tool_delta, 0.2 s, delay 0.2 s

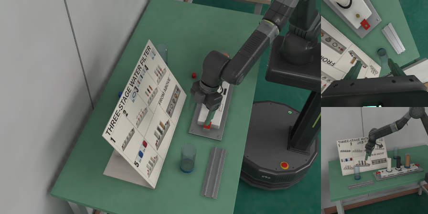R 135 1042 766, -19 96 -22, 62 -5 -78, 79. Base. Camera 1248, -1 79 61, 100 1 0

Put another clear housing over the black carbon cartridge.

R441542550489501444500 B500500500
